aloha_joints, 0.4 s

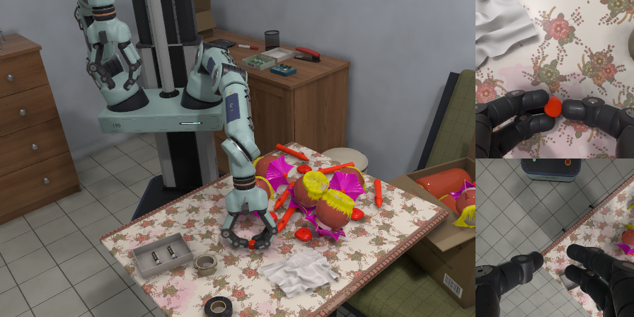R joints -38 55 -11 28 -62 139 -114, 624 57 1132, 0 0 -100, 0 100 0, 28, tips 0 -26 176, 15 25 178, -15 25 178. L joints 14 72 3 29 -46 74 70, 847 422 725, 21 6 -98, 14 -99 -3, 9, tips 0 18 158, 15 -16 160, -15 -11 159. Torso joints 393. Camera 1801 545 1562, -86 -13 -50, -10 99 -8
[0.245, 1.255, 0.056, 0.508, -0.797, 1.293, 1.218, 0.06, 0.000, 0.018, 0.158, 0.015, -0.016, 0.160, -0.015, -0.011, 0.159, -0.670, 0.952, -0.195, 0.487, -1.074, 2.424, -1.991, 0.19, 0.000, -0.026, 0.176, 0.015, 0.025, 0.178, -0.015, 0.025, 0.178, 0.393]

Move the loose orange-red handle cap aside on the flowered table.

[0.242, 1.244, 0.054, 0.514, -0.797, 1.297, 1.217, 0.00, 0.000, 0.013, 0.156, 0.015, -0.009, 0.157, -0.015, -0.009, 0.158, -0.670, 0.951, -0.194, 0.489, -1.073, 2.422, -1.989, 0.19, 0.000, -0.026, 0.176, 0.015, 0.025, 0.178, -0.015, 0.025, 0.178, 0.393]
